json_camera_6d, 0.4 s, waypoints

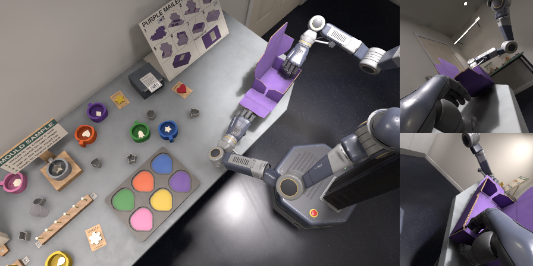R 437 -281 1391, -14 56 82, -52 66 -54, 5, tips 15 37 123, 21 57 124, 4 57 124, -12 57 121, -27 63 109. L 215 -54 1266, 44 -34 83, -36 78 51, 32, tips 15 -23 124, 21 -70 125, 4 -70 125, -12 -71 122, -27 -73 109. Base. Camera 1183, 1 -40 -92
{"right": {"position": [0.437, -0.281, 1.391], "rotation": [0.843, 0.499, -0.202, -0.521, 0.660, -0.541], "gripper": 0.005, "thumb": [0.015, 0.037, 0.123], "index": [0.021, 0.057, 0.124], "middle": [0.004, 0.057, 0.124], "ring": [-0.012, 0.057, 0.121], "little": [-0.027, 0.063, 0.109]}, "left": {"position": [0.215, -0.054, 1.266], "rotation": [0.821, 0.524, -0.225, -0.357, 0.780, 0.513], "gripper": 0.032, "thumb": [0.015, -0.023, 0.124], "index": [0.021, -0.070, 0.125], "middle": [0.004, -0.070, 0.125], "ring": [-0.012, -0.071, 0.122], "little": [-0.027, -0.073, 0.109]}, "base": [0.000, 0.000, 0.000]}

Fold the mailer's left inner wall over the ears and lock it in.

{"right": {"position": [0.436, -0.279, 1.394], "rotation": [0.841, 0.491, -0.226, -0.539, 0.792, -0.287], "gripper": 0.000, "thumb": [0.014, 0.053, 0.118], "index": [0.020, 0.048, 0.121], "middle": [0.004, 0.054, 0.123], "ring": [-0.012, 0.055, 0.120], "little": [-0.027, 0.063, 0.109]}, "left": {"position": [0.216, -0.056, 1.263], "rotation": [0.821, 0.524, -0.227, -0.364, 0.786, 0.499], "gripper": 0.032, "thumb": [0.015, -0.023, 0.125], "index": [0.021, -0.070, 0.125], "middle": [0.004, -0.070, 0.125], "ring": [-0.012, -0.071, 0.122], "little": [-0.027, -0.073, 0.109]}, "base": [0.000, 0.000, 0.000]}
